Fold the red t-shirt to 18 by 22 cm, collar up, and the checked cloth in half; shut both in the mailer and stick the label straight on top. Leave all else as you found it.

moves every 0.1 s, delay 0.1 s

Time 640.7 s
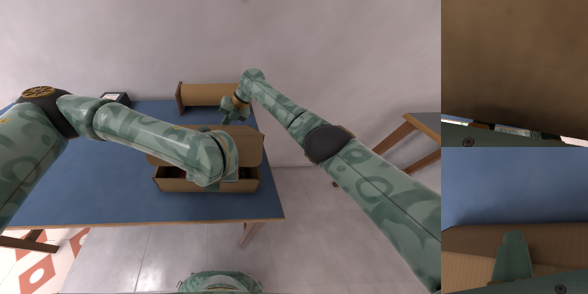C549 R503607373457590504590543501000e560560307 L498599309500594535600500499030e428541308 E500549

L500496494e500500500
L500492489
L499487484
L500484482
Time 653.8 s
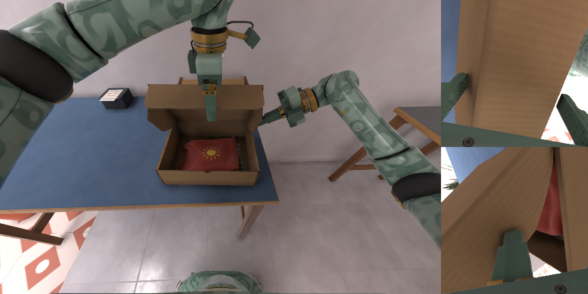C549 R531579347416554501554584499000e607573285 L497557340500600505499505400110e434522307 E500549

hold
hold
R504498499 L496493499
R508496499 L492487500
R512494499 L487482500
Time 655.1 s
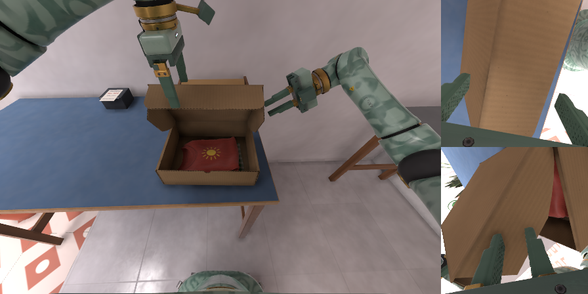C549 R537568352416553489554582480036e606563292 L475548340506600504499504400105e415519302 E500549

R499481513481499500509 L467499499499500493496e468514488
R499483511484500500500e473480520 L468499499500500493500
R500486509488500499507e471490515 L470499500499500492494
R500492505493500500500e478497511 L473499501499500491500
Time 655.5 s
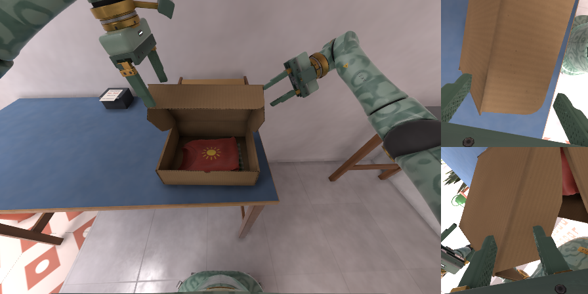C549 R537561357416548475554574461053e596552301 L462548340517598503499504400095e403525297 E500549

R499498502496500500506e487501505 L475501502499501491491
R497501500 L476504504499501489500
R496502498500500499505 L476506506499500486491
R494503497 L476511508499500483500
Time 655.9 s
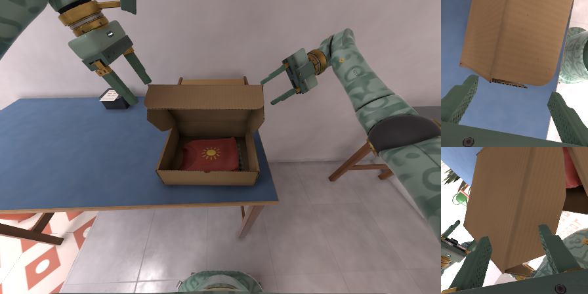C549 R536560358416547472555572457064e589552304 L451549342532595502499502400077e393531292 E500549

R492503497500500500505 L477514509499500482490
R492504497 L480516509499500484500
R491504496500500500504 L484517508499500486489
R492505496 L490519506499500490500
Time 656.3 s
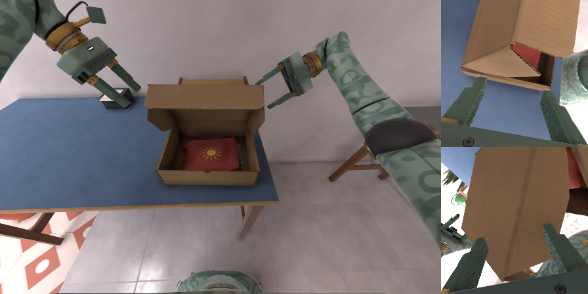C549 R533562357416547472555572457072e590554303 L442555345554584500499501400057e387542287 E500549

R492504496 L495521503499500494484
R492504497 L503523501500500497500
R492504497 L509525500500500499487
R492505496 L515525500
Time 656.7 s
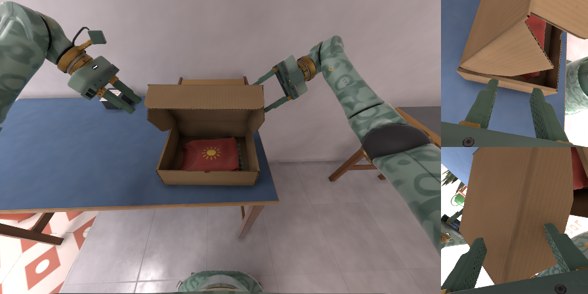C549 R530564356416548472555572457072e589557303 L441565347561579500499500400028e385550284 E500549

R493504496500499499500 L517524499500500500493
R494503497 L517520499
R495502498 L513515499
L508508499
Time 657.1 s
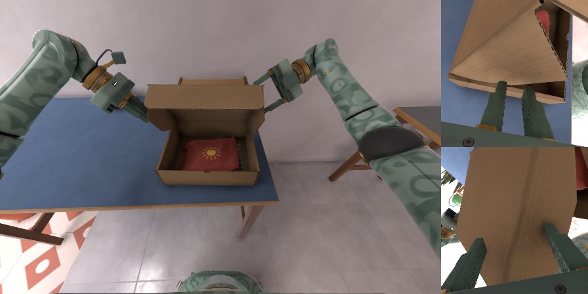C549 R527566355417548472556571458072e588558303 L448574347561579499499500400020e387556285 E500549

hold
hold
hold
R499500499 L501500499
R498502498 L503500499
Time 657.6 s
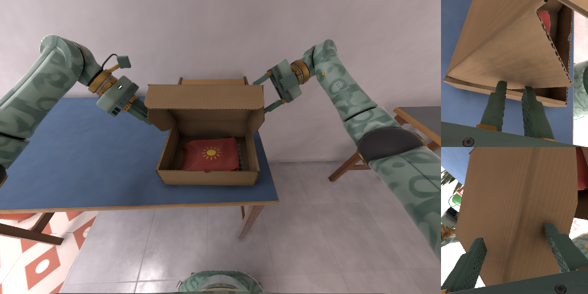C549 R526566355417548472556571458072e588559303 L449576347561579499499500400020e388558285 E500549

R497503497 L504499499
R496502498 L505499500
R496500499 L506499500
R496500498501500500500 L505500499
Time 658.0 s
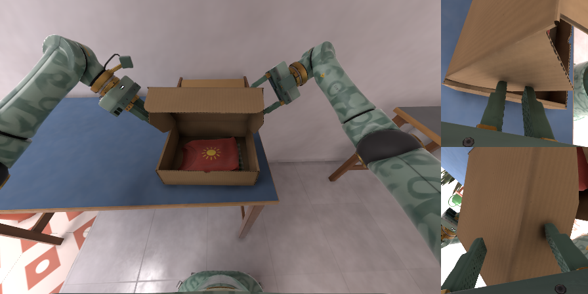C549 R525567354417548471556571458073e588560302 L451576347561579499499500400020e388558285 E500549

R497500497502500500500
R498501496503500500500
R499502495503501500500 L501500498
R499503495504501501500 L501502497
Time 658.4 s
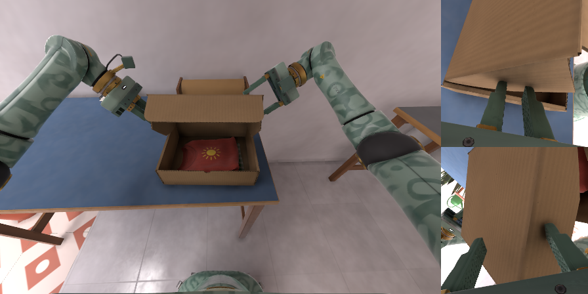C549 R524568353418550473557572460073e589561302 L452576347561579499499500400020e389558285 E500549

R499503495504500501500 L501503497
R499503495504500501500 L501504496
R499503495504500500500 L501504496
R499504494504500500500 L501504496
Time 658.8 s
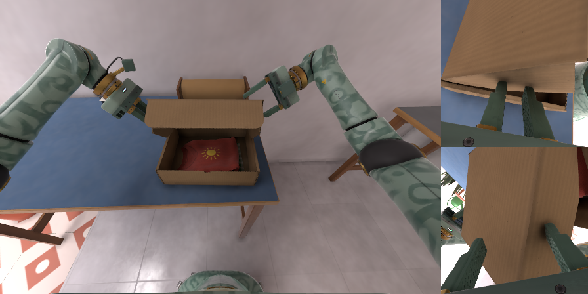C549 R524569351417551476556574464073e591564300 L452577346561579499499500400020e388559285 E500549

R499504494504500500500 L501504496
R500503495504500501500 L501504496
R500503495504500501500 L500504496
R500504495504500500500 L500504496
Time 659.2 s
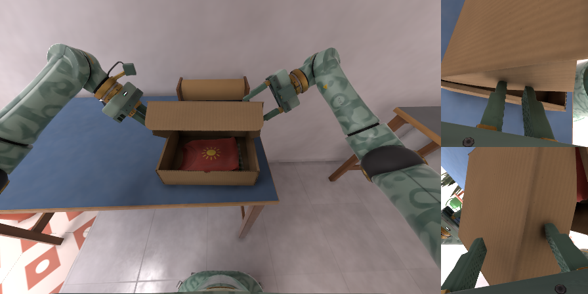C549 R524571350417552479556576468072e593567298 L452579344561579500499500400020e387560283 E500549

R499504495504500500500 L501505496
R499503495504500501500 L501504496
R499503495504500501500 L500505497
R500504496504500500500 L500505497
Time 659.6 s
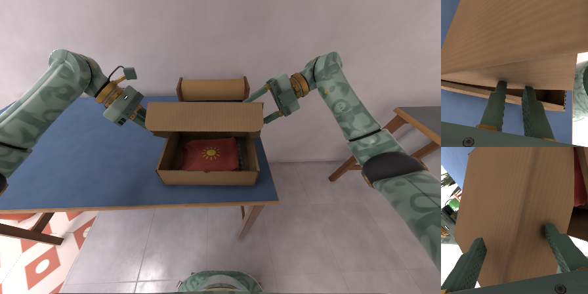C549 R524572348417553482556578473072e595570296 L452581343561579500499500400020e387561282 E500549

R500504496504500500500 L500505497
R500504496504500500500 L500504497
R499504495504500500500 L501504497
R499504495504500500500 L501504497
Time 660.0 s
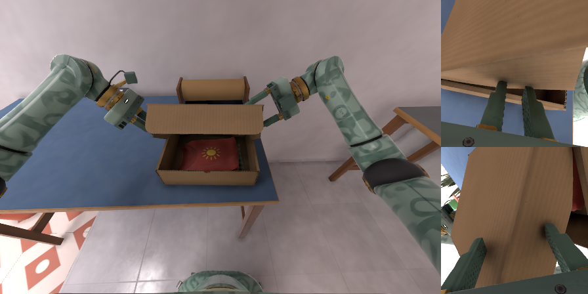C549 R524574346417555485556579477073e596573294 L452583342561579500499500400020e386562281 E500549

R500504496504500500500 L500505497
R500504496504500500500e499510495 L500505497
R500504496504500500500e499510495 L500505497
R499504496504500501500 L501504497
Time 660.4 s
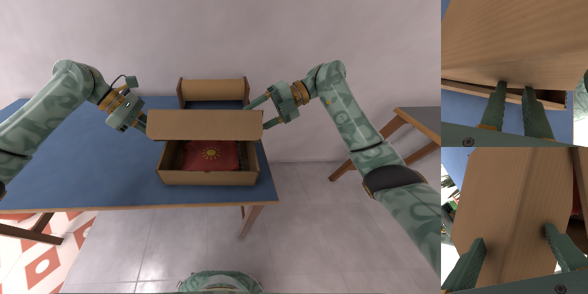C549 R524576345418555489557580482073e597575291 L452585341561579499499500400020e386563280 E500549

hold
L500500499
R499500499
hold
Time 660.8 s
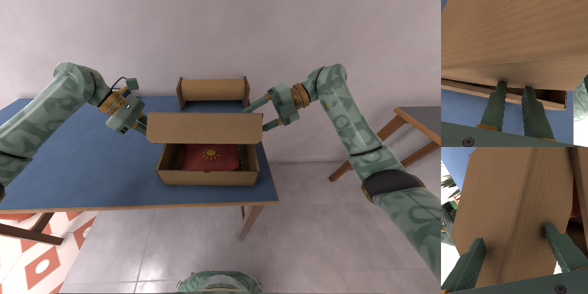C549 R524577344417555490556581484073e597578290 L452586340561579500499500400020e385564279 E500549

hold
R500500499 L494496499500500500507
R501500499 L488491498500500500519
R502499499 L483485498
L484482496500500501515
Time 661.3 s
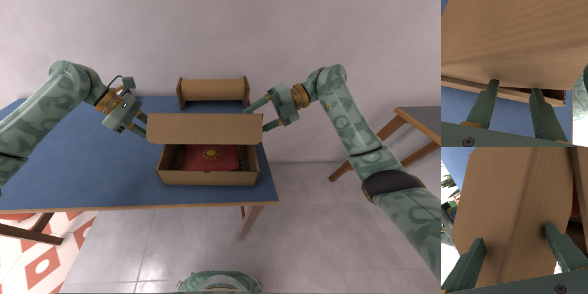C549 R524577344417555490556581484073e597578290 L449585340561579500500500400039e384563278 E500549

R501499500 L490477494500500503500
L497473490501500506514
L501471485501500510500
L503470481501500514514
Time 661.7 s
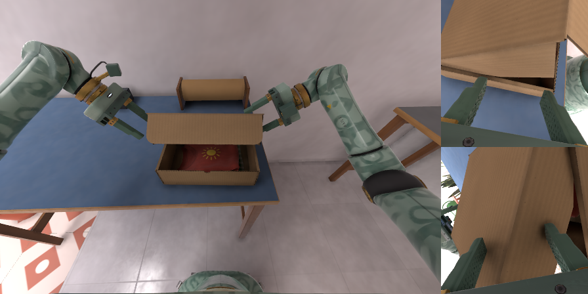C549 R525577344417555490556581484072e597578290 L445576338558582500500501400068e381557278 E500549

L504471480501500517500
L504474482501499518509
L506480487501499516500
L508485492501500515503
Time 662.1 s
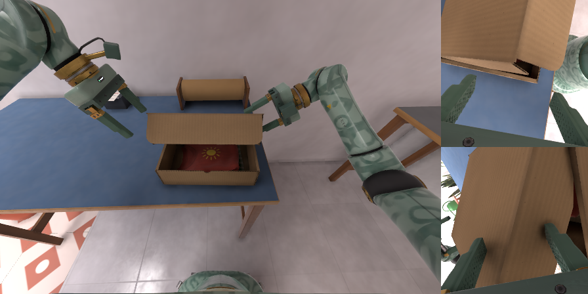C549 R525577344417555490556581484072e597578290 L446564331538592502500502400091e381545281 E500549

L515490496501500514500
L523491499501500514500
L531492501501500514500
L535493501501500513505
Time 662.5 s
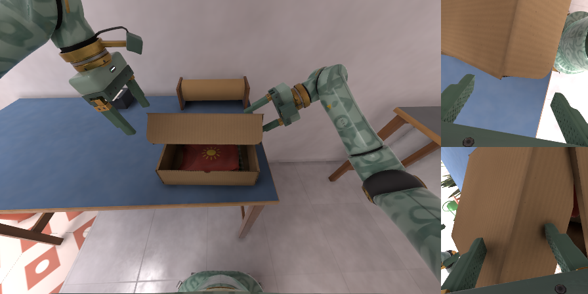C549 R525577344417555490556581484072e597578290 L453559329518598504500504400094e388534288 E500549

L538495501501500510500e539479524
L539496501501500507500e539484521
L538498500500500504500e537489518
L537500500e533496515
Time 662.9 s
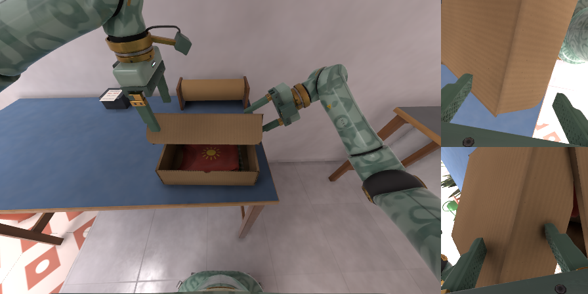C549 R525577344417555490556581484072e597578290 L468557330502600504499504400099e404525298 E500549

L538502500
L538504499
L536506498
L532508498
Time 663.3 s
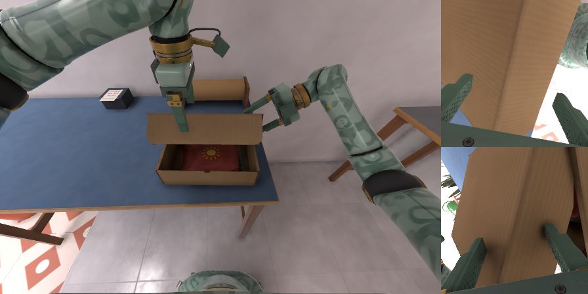C549 R525577344417555490556581484072e597578290 L484558330500600504499504400099e418523304 E500549

L524511498
L517514498
L511516498
L507515498
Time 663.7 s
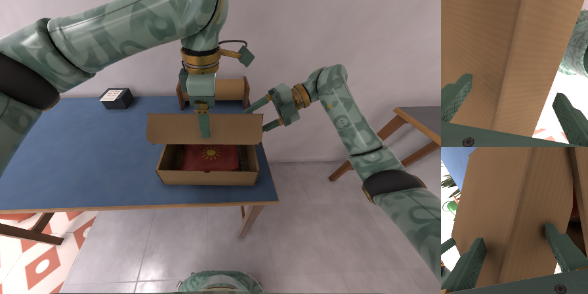C549 R525577344417555490556581484072e597578290 L494562329500600504499504400099e426525307 E500549

L503509499
L501503499
hold
hold
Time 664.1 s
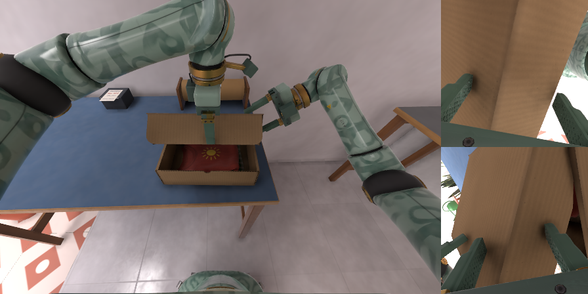C549 R525577344417555490556581484072e597578290 L497567329501600504499504400099e428529307 E500549

R506495501500500500497 L500500499
R511490504500500500493 L500501498501500500500
R514487508 L500503498
R512489511500499499487 L500504498501500500496
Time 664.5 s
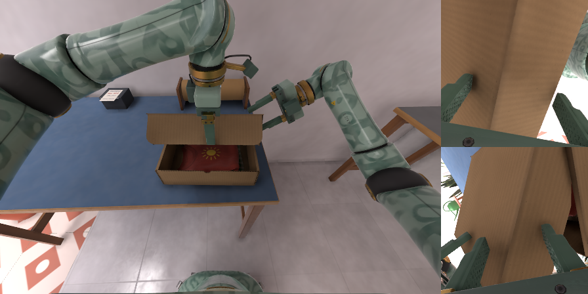C549 R528575345417555490556581484065e598576290 L497567328501600505499505400099e427529307 E500549

R506494518502500497500 L499504497501500500500e499507501
R500500525504500495486 L499505497502500500493
R496505532507500492500 L499506496502500500500
R494506536509500489487 L500506496502500500497
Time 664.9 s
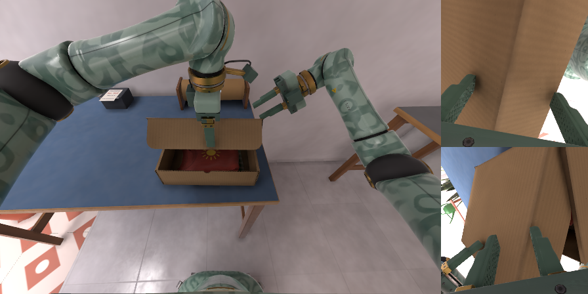C549 R530573354420559491560579487038e596570295 L496569327500600508499508400092e427531307 E500549

R493507535510501488500 L500507496502500500500
R492509533510501488494 L500508496502500500496
R489510530509501490500 L500508496503500500500
R485511527509500491493 L500508495503500500496
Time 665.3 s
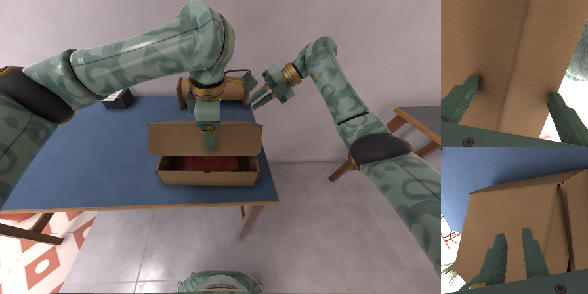C549 R527576368430572500572570497019e586563302 L496572326500599511499511401085e426533307 E500549

R481513524508500492500 L500508496502500500500
R477515523508501492496 L500508496502500500497
R474518521508501492500 L500508497502500499500
R474519519508501492493 L500508497502500499500
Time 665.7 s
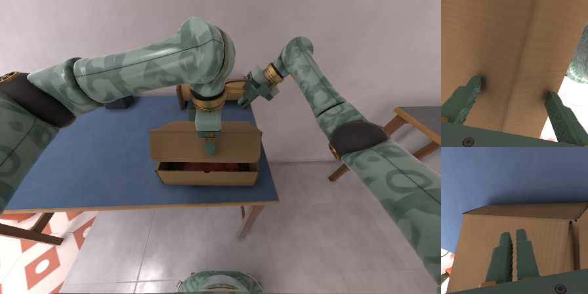C549 R519582378439579507579561505007e574558306 L496575325500599515499515401078e425535307 E500549

R476521514506501493500 L500507497502500500500
R479521509504501493500 L500506498502500500496
R483524504502501493500 L500505498
R486526501500501494500 L500504498501500500500
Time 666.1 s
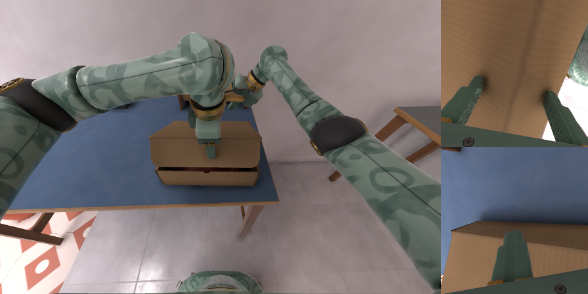C549 R510591383447584513585552508000e562555308 L496578324501598518499518402074e425537307 E500549

R490528499498501494500 L500503499
R493526498497501495500
R495521498497501496500 L500501499500500500500
R496517497498501497500
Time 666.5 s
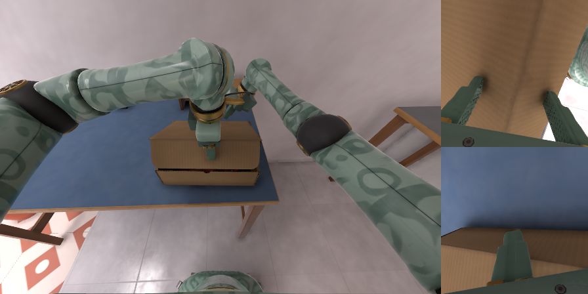C549 R506602382454588510589546506000e554554308 L497579324500598519499519402074e425538307 E500549

R498509496499501498500
R500503494
R501499495
hold
